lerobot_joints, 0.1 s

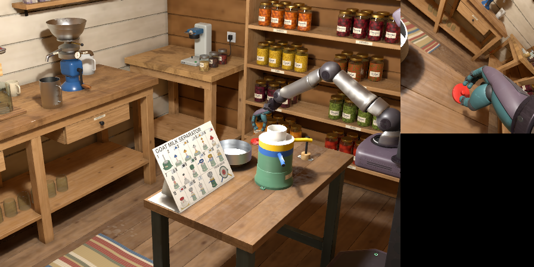R joints 2 61 -9 63 26 21 -24, 766 -50 107, -1 0 -100, 100 -1 -1, 27, tips 15 26 124, 23 67 125, 6 68 125, -10 40 66, -21 40 59. Torso joints 684. Base. Camera -571 2201 1178, 57 -73 -39, -79 -61 0
{"j1.pos": 1.6, "j2.pos": 61.0, "j3.pos": -8.7, "j4.pos": 63.1, "j5.pos": 26.2, "j6.pos": 21.4, "j7.pos": -24.2, "grip.pos": 28, "thumb_x.pos": 15.3, "thumb_y.pos": 25.7, "thumb_z.pos": 124.4, "index_x.pos": 23.4, "index_y.pos": 67.4, "index_z.pos": 125.2, "middle_x.pos": 6.3, "middle_y.pos": 68.0, "middle_z.pos": 125.2, "ring_x.pos": -10.2, "ring_y.pos": 40.1, "ring_z.pos": 66.0, "little_x.pos": -21.3, "little_y.pos": 39.5, "little_z.pos": 59.1, "t1.pos": 684.5, "forward.pos": 0.0, "left.pos": 0.0, "turn_left.pos": 0.0}

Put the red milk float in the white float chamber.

{"j1.pos": 3.8, "j2.pos": 69.3, "j3.pos": -9.4, "j4.pos": 54.0, "j5.pos": 26.5, "j6.pos": 21.5, "j7.pos": -22.8, "grip.pos": 29, "thumb_x.pos": 15.3, "thumb_y.pos": 24.8, "thumb_z.pos": 124.3, "index_x.pos": 23.7, "index_y.pos": 67.4, "index_z.pos": 125.5, "middle_x.pos": 6.3, "middle_y.pos": 68.1, "middle_z.pos": 125.2, "ring_x.pos": -10.3, "ring_y.pos": 40.0, "ring_z.pos": 65.9, "little_x.pos": -21.0, "little_y.pos": 39.6, "little_z.pos": 59.2, "t1.pos": 684.5, "forward.pos": 0.1, "left.pos": 0.0, "turn_left.pos": 0.0}
